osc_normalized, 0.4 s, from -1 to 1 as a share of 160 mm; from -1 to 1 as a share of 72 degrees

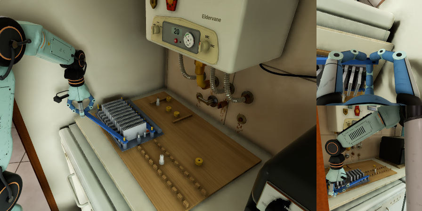R 303 293 53, 0 6 -100, 27 96 5, 15, tips 0 -15 130, 11 4 130, -17 11 132. Base. Camera 118 -526 580, 50 69 -53, 82 -58 1

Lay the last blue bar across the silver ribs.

[0.273, 0.052, 0.073, 0.031, 0.016, -0.137, 0.99, 0.000, 0.000, 0.000, 0.000, 0.000, 0.000, 0.000, 0.000, 0.000, 0.000, 0.000, 0.000]
